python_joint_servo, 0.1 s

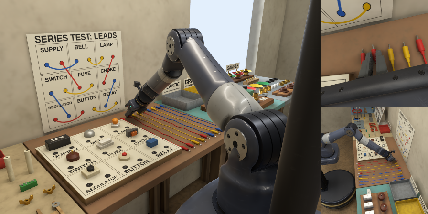R joints 21 69 53 51 24 112, 777 -194 26, 70 7 -71, 11 -99 1, 10. Torso joints 476. Base. Camera -123 463 467, 67 -65 -34, -70 -72 0
arm.servo_j([0.359, 1.202, 0.932, 0.883, 0.416, 1.949])
arm.gripper.move(0.010)
torso.move(0.476)
base.move(0.000, 0.000, 0.000)

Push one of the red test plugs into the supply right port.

arm.servo_j([0.337, 1.158, 0.914, 0.759, 0.447, 1.947])
arm.gripper.move(0.000)
